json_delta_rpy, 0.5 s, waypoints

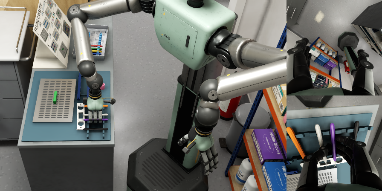R 444 -177 37, 8 9 -99, 61 78 12, 12, tips 0 -16 145, 23 14 147, 0 14 146, -23 14 147. L 422 399 350, 0 0 -100, 0 -100 0, 126, tips 0 76 145, 23 -74 147, 0 -74 147, -23 -74 147. Base. Camera 1143 795 1487, -50 -47 -73, -74 67 6

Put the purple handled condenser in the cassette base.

{"right": {"position": {"x": -0.7, "y": -0.8, "z": -0.5}, "rotation": {"roll": -0.1, "pitch": 0.4, "yaw": -0.5}, "grip": 0.02, "thumb": {"thumb_x": 0.0, "thumb_y": 4.5, "thumb_z": -0.2}, "index": {"index_x": 0.0, "index_y": -5.0, "index_z": 0.0}, "middle": {"middle_x": 0.0, "middle_y": -5.0, "middle_z": 0.0}, "ring": {"ring_x": 0.0, "ring_y": -6.0, "ring_z": 0.0}}, "left": {"position": {"x": -0.4, "y": -1.0, "z": 0.4}, "rotation": {"roll": 0.0, "pitch": -0.1, "yaw": 0.0}}, "base": {"forward": -0.1, "left": 0.0, "turn_left": 0.0}}
